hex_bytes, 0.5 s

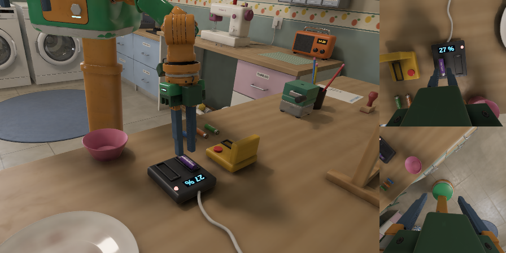R -342 47 605, 0 100 0, -99 0 10, 80. L 13 285 461, 11 99 -13, -81 2 -59, 19. Camera 350, 4 45 89, 100 -8 0

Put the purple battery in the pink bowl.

8008008008008008000007E7804899800800800C26
